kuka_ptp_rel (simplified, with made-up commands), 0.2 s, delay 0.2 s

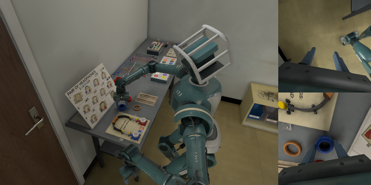R joints 76 30 -85 86 -102 86 -50, 508 -130 28, 1 1 -100, 97 26 1, 55. L joints 73 96 -83 127 84 -80 -4, 304 400 66, 1 1 -100, -59 -81 -1, 57. Torso joints 345. Base. Camera 177 812 950, 16 -76 -62, -98 -20 0

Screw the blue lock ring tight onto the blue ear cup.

R: PTP_REL {A1 2.26, A2 -1.47, A3 0.07, A4 2.89, A5 1.42, A6 2.19, A7 -9.89}
R: GRIP(43.0)
